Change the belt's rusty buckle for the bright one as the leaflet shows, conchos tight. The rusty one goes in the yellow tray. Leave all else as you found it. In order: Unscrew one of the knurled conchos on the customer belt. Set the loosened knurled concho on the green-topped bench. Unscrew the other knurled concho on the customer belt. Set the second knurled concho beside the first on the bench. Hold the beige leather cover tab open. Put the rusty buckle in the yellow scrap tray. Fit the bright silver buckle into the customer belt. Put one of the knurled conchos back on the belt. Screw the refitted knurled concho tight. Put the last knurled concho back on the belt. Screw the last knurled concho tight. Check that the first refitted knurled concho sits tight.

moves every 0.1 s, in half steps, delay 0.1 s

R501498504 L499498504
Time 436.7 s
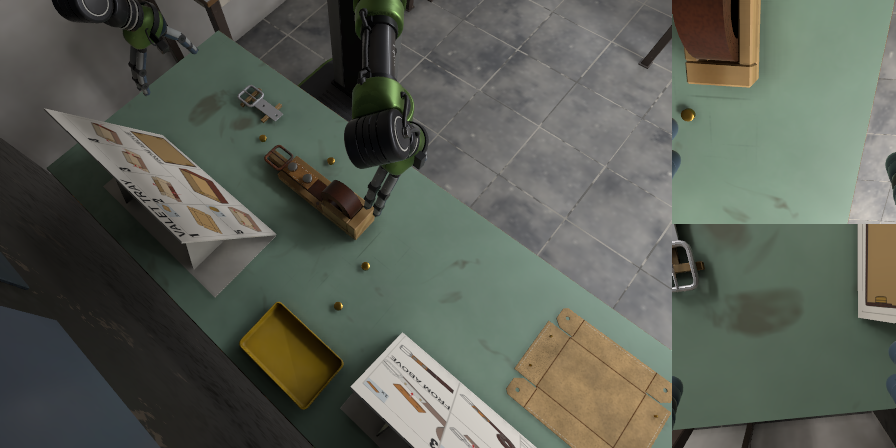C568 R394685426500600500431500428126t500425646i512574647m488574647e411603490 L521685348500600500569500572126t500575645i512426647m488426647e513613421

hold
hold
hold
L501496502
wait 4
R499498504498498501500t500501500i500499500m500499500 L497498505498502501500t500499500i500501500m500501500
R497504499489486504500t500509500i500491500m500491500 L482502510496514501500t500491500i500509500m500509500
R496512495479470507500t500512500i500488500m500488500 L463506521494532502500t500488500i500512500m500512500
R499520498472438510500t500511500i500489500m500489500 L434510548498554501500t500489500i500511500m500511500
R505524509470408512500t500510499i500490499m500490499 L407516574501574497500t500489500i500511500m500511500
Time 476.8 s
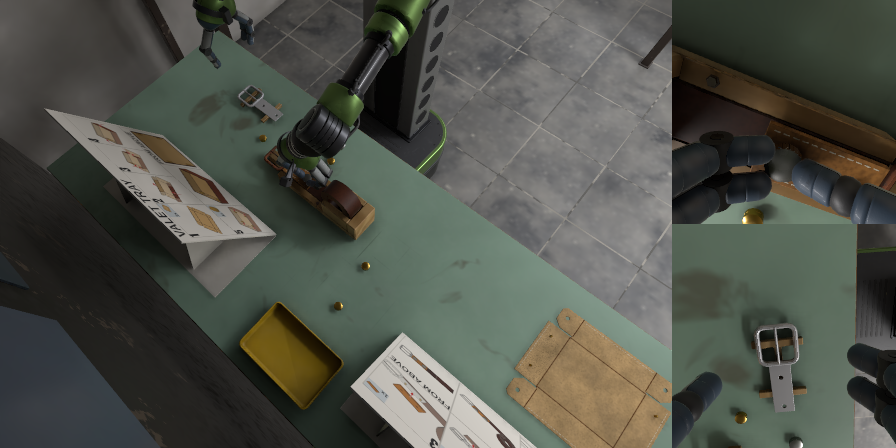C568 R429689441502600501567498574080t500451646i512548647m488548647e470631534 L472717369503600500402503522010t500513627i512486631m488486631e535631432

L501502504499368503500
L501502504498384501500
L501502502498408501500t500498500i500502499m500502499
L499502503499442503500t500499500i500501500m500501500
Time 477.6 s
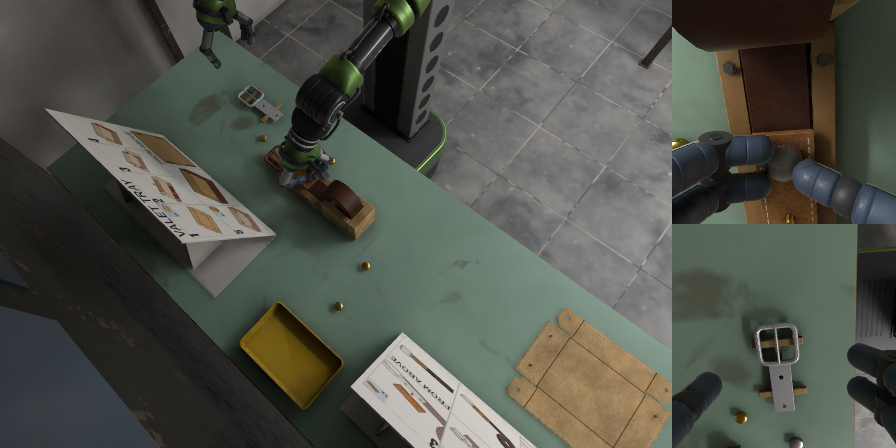C568 R429689441502600501567498574080t500451646i512548647m488548647e470631534 L472717369502600501416502446013t500515627i512485631m488484631e539632439

L495484504500624500500t500507502
L494486506501642502500
L493490504501654502500i500499499
L494494502501658504500t500501501
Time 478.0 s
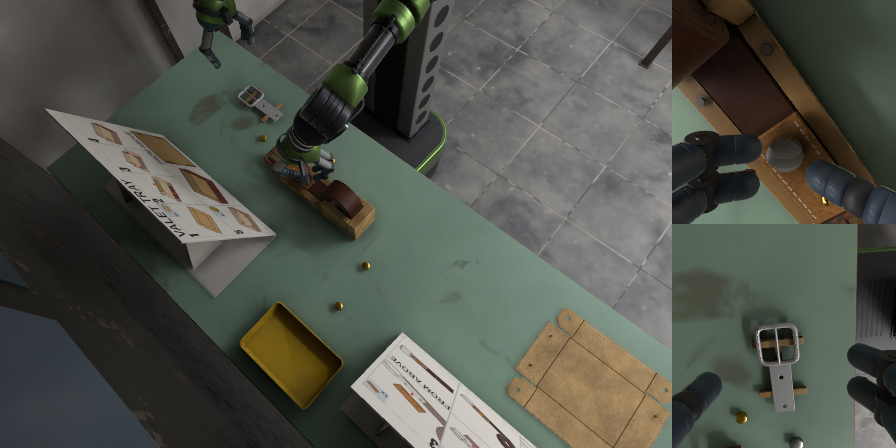C568 R429689441502600501567498574080t500451646i512548647m488548647e470631534 L472715370503600500401503510026t500522629i512479631m488479631e535631432

L496496501501660502500
L500496500503660501500
L501496502502660499500
L503496501502660499500
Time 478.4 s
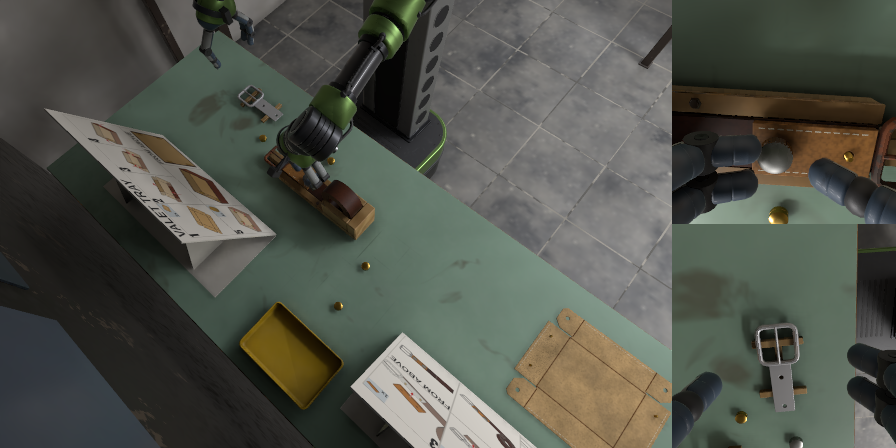C568 R429689441502600501567498574080t500451646i512548647m488548647e470631534 L471715369501600497445503584027t500523629i512479630m488478631e526627420

L501496504501660497500
L503496503501660496500
L501496504501660496500
L504500501501660496500
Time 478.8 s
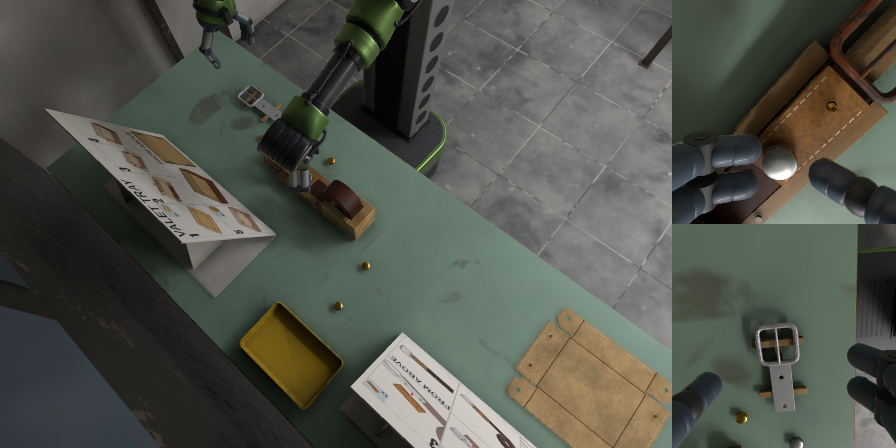C568 R429689441502600501567498574080t500451646i512548647m488548647e470631534 L471715370498600497531503595027t500523629i512479630m488478631e517622414

L508508497501660496500
L509514495499660496500
L507516496499660496500
L506512498497642497500t500495500i500505500m500506499
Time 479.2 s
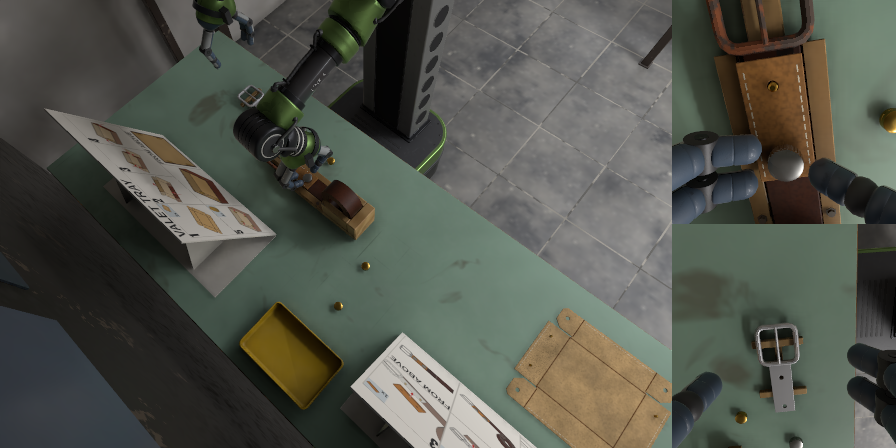C568 R429689441502600501567498574080t500451646i512548647m488548647e470631534 L471716369497600500593503536027t500523629i512479630m488478631e513622417

L504506501497596497500
Lt500495500i500505500
Lt500501500i500505500m500505500
Lt500501500i500505500m500505500
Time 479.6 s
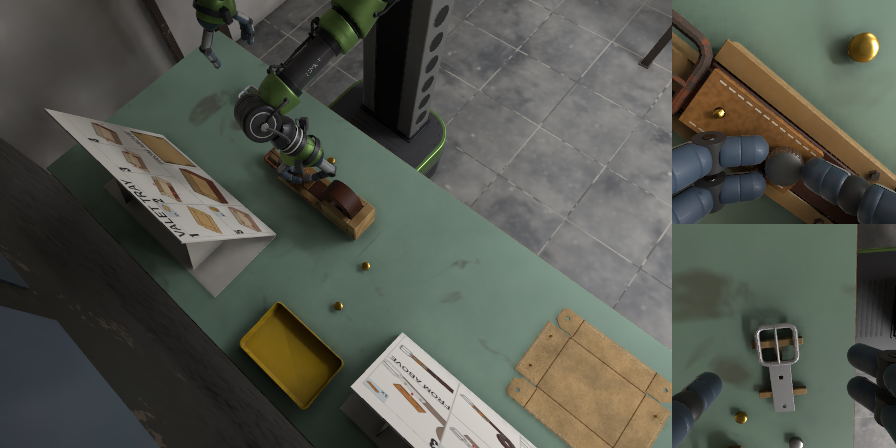C568 R429689441502600501567498574080t500451646i512548647m488548647e470631534 L472718369498600500599502484017t500518630i512484630m488484630e515624421

Li500505500m500505500
L503500501500500500500i500505500m500502500
L503498501i500500501
Lt500497499i500501499m500501499
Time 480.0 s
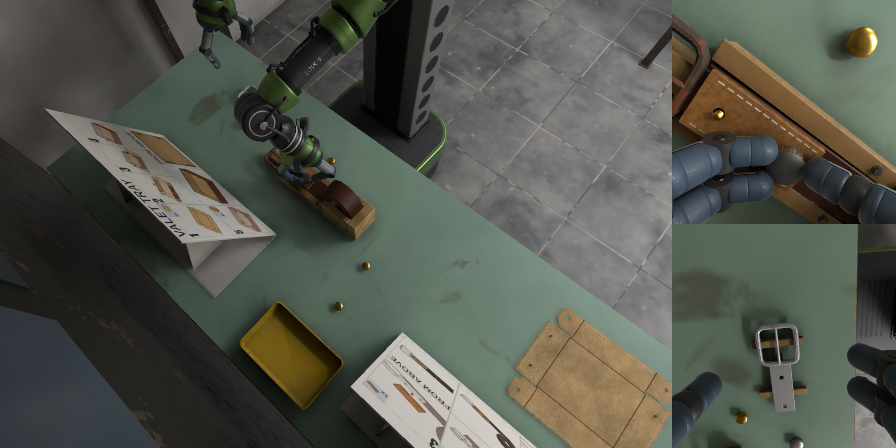C568 R429689441502600501567498574080t500451646i512548647m488548647e470631534 L472718369499600500599501484015t500520630i512488631m488487631e515624421

Lt500495497i500502498m500503498
L501500502500470500500t500495497i500503498
L500500500501422502500t500497498
L500500500501376502500t500498500
L500498500500352500500
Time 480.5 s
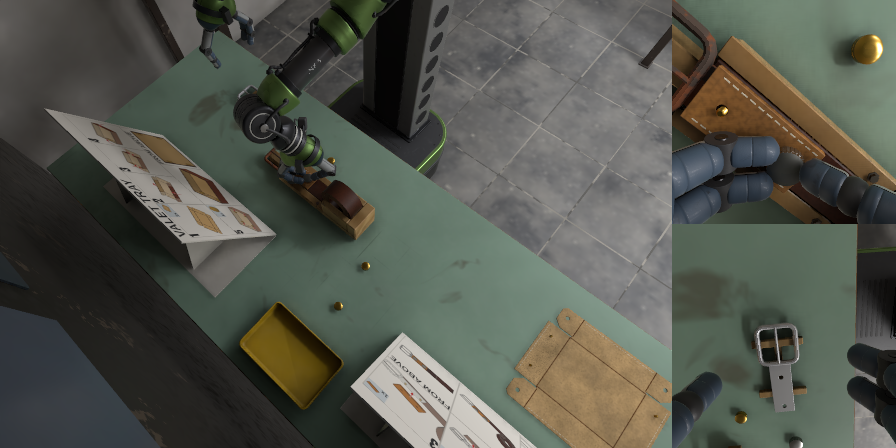C568 R429689441502600501567498574080t500451646i512548647m488548647e470631534 L472718369498600500600502506012t500517628i512489630m488487630e513622417

L502498499502342499500t500497500m500504499
L502498499502340499500m500504498
L504498499502340499500t500496499i500503498m500505498
L504500501500340500500
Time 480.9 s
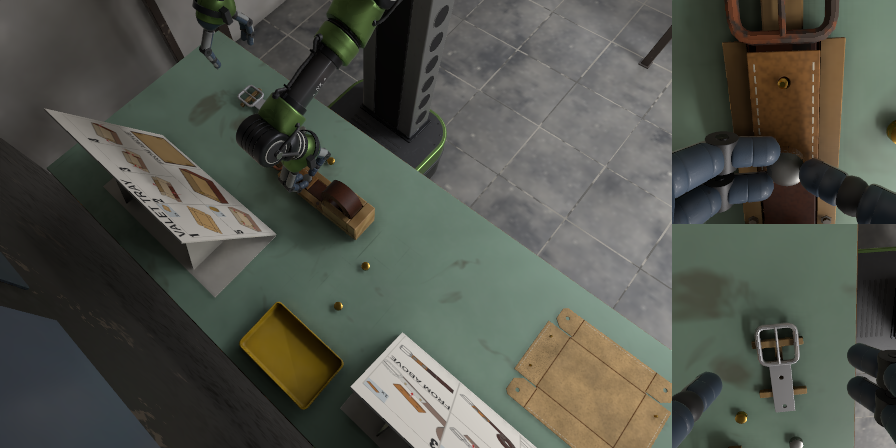C568 R429689441502600501567498574080t500451646i512548647m488548647e470631534 L471718368499600498560502580012t500517628i512489630m488487631e514620411

L504500501501340502500
L503500501501340502500m500505497
L503500503501340502500
L503500503501340502500
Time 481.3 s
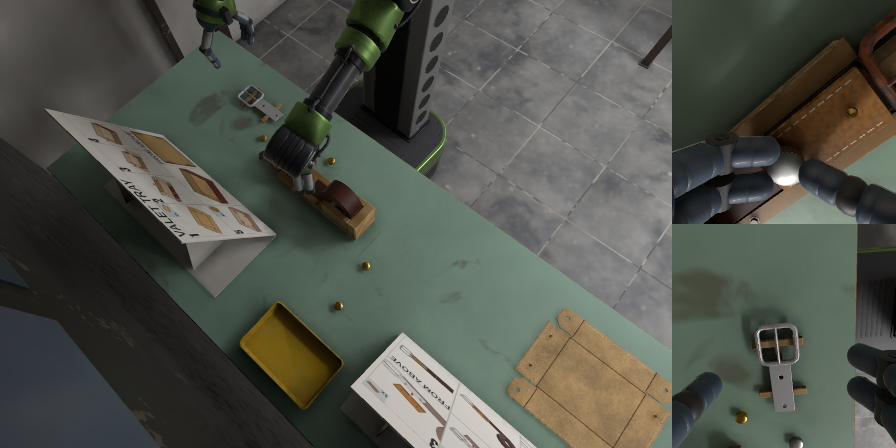C568 R429689441502600501567498574080t500451646i512548647m488548647e470631534 L472718368501600497476503597012t500517628i512489630m488487631e524625416

L503500503499340503500
L503500503499340503500
L504500505499342503500
L504500505499344503500
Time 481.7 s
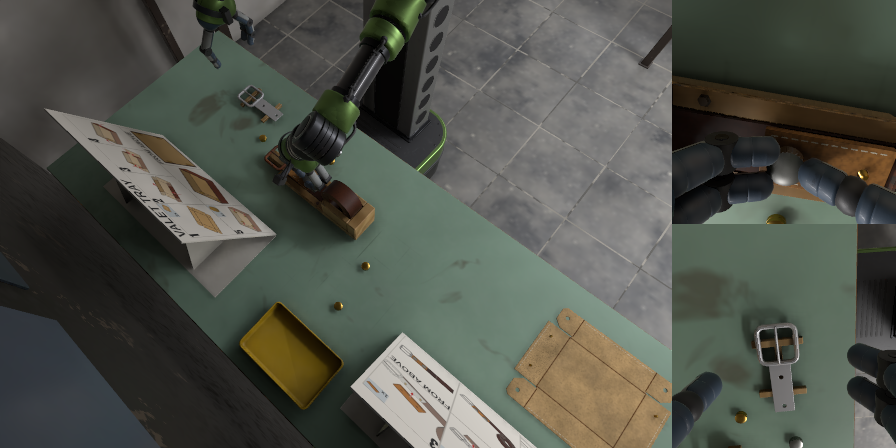C568 R429689441502600501567498574080t500451646i512548647m488548647e470631534 L472718368503600499415503552012t500517628i512489630m488487631e531629425

L501500504497354503500
L501500504497370503500
L499500504496384501500
L499500503496408501500t500499500i500502499m500503498
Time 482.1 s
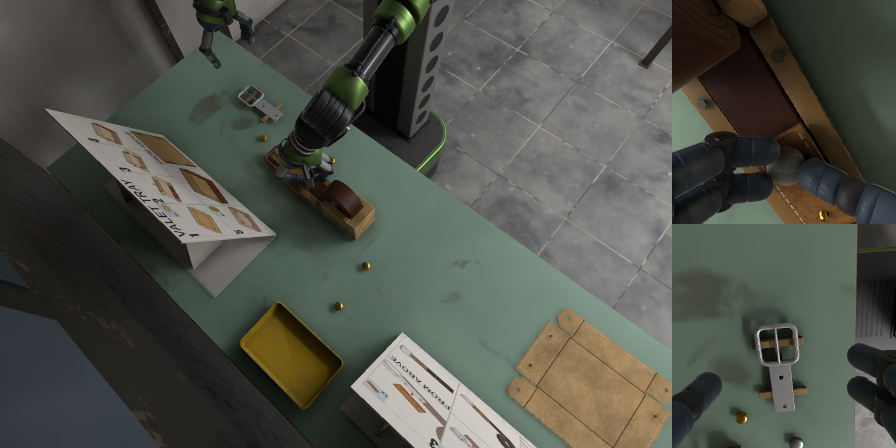C568 R429689441502600501567498574080t500451646i512548647m488548647e470631534 L473717369503600502407503464012t500517628i512489630m488487631e539632438

L498500501496442501500t500499500i500501500m500501500
L498498501496486501500t500501500i500499500m500499500
L500494500498536501500t500503500i500497500m500497500
L500488500498572501500t500505500i500496500m500496500
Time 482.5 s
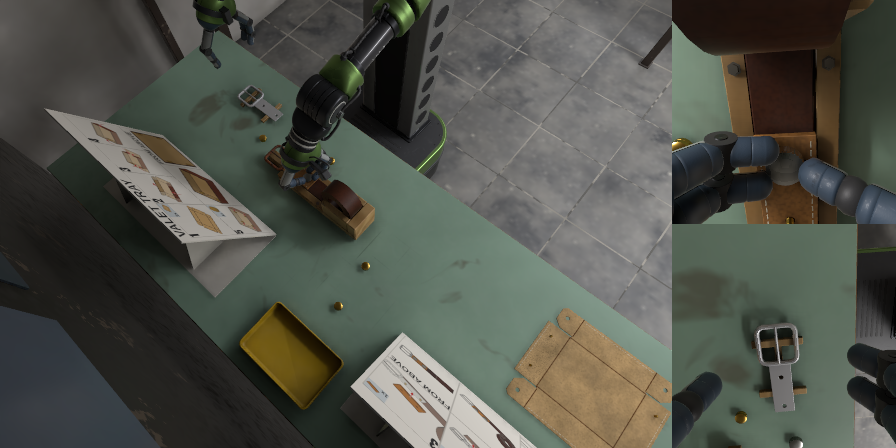C568 R429689441502600501567498574080t500451646i512548647m488548647e470631534 L472717369501600502422502437013t500517628i512488630m488487631e540632439

L498484501498600501500t500506500i500491500m500492500
L493482504498624501500t500505501m500494500
L492486507498642501500t500501501
L491490505501654502500
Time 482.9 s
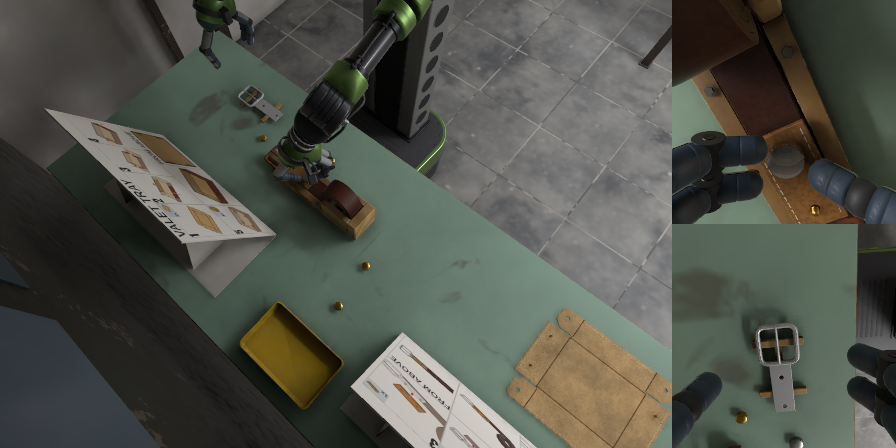C568 R429689441502600501567498574080t500451646i512548647m488548647e470631534 L472716369503600500401503489027t500523629i512480630m488480631e537631435

L494494502501658502500
L496496499503660501500
L500496500503660501500
L501496502502660499500
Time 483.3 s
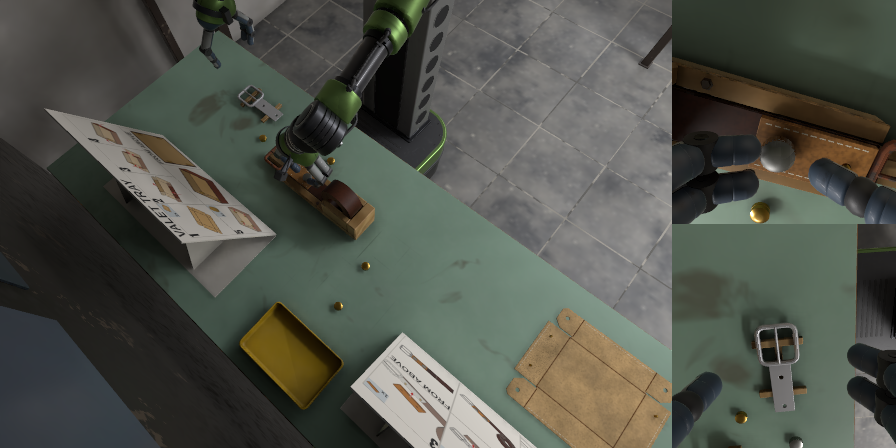C568 R429689441502600501567498574080t500451646i512548647m488548647e470631534 L471715369501600497428503570027t500523629i512479630m488479631e529628423

L503496503501660497500
L503498503501660497500
L503498501501660496500
L503496501501660496500
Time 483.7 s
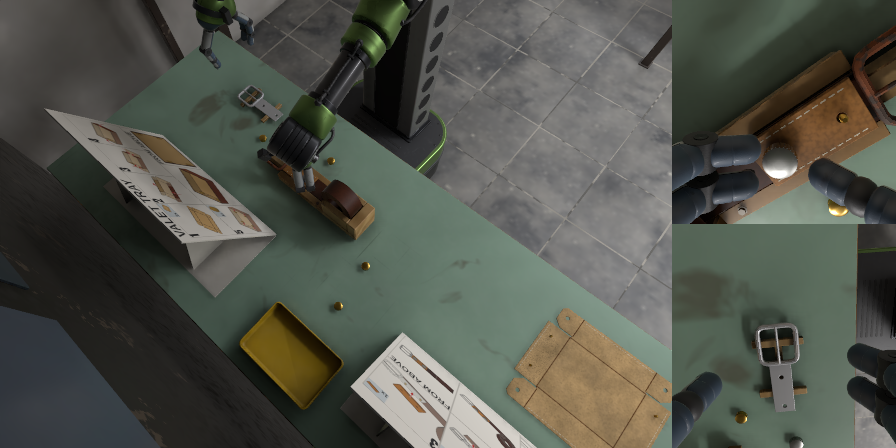C568 R429689441502600501567498574080t500451646i512548647m488548647e470631534 L471715369498600497509503600027t500522629i512479630m488479631e519623414

L503500501501660496500
L508506497501660496500
L509514497499660496500
L509514495497660497500
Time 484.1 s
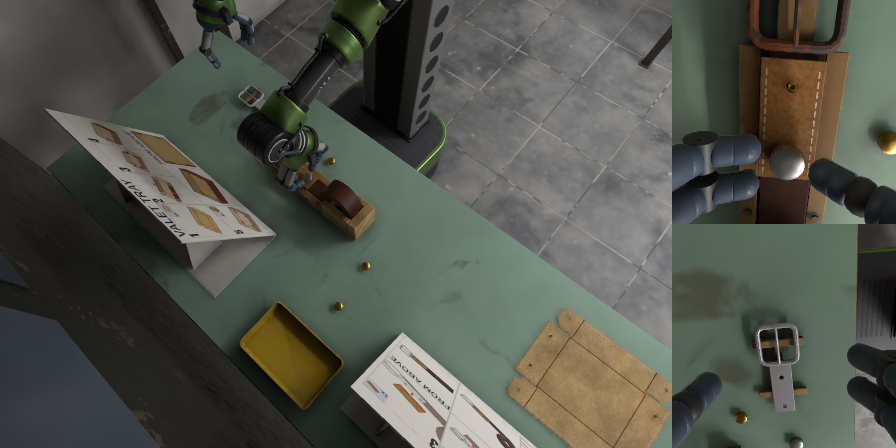C568 R429689441502600501567498574080t500451646i512548647m488548647e470631534 L471716369497600499583503556027t500522629i512479630m488479631e513621415

L506512498497642497500t500495500i500505500m500505499
L504506501497596497500
Lt500495500i500505500m500505500
Lt500495500i500505500m500505500
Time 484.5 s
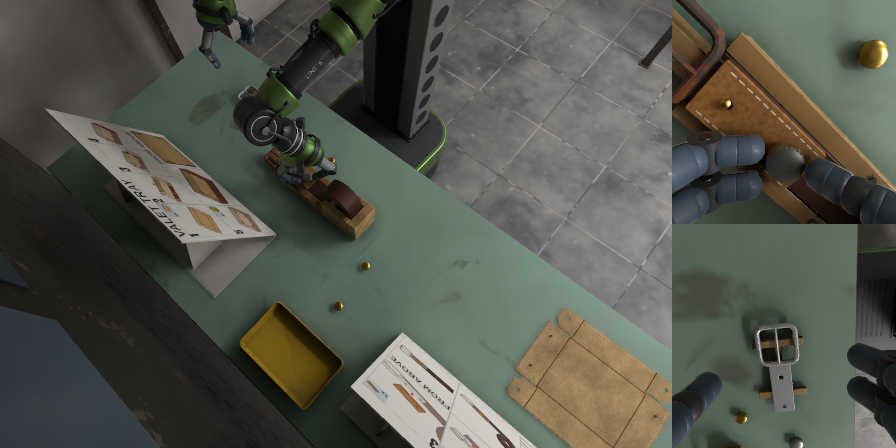C568 R429689441502600501567498574080t500451646i512548647m488548647e470631534 L472717369498600501599502487019t500519629i512483630m488482630e515624421

Lt500501500i500505500m500505500
Lt500501500i500505500m500505500
Lt500499500i500501500m500500499
L503500501500500500500t500495498i500500499m500500499
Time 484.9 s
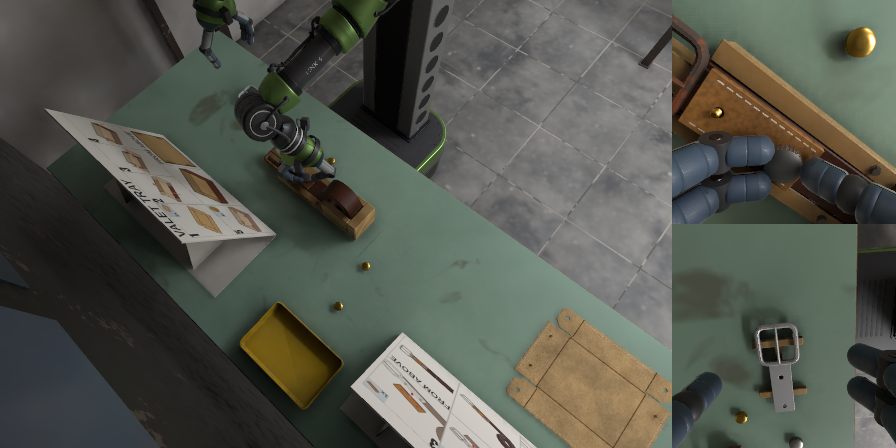C568 R429689441502600501567498574080t500451646i512548647m488548647e470631534 L472717369498600500599502484014t500518630i512487631m488487631e516624421

L503500501500498500500t500493497i500501499m500501499
L503500501500460500500t500493497i500503498m500503499
L500500500500412500500t500495498
L500500500500370500500t500497499
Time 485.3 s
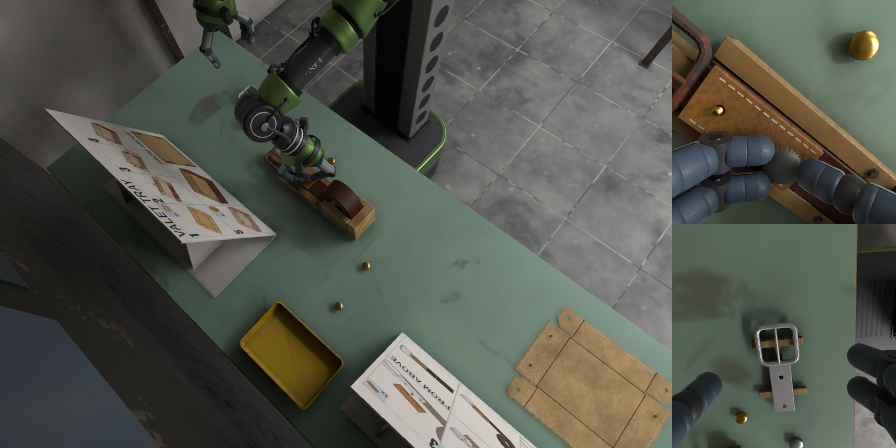C568 R429689441502600501567498574080t500451646i512548647m488548647e470631534 L472718369498600500600502501013t500515629i512486631m488486630e514623419

L500500500500350500500t500496498
L500498500500342500500m500504498
L502498499502340499500
L503498501503340501500t500495498
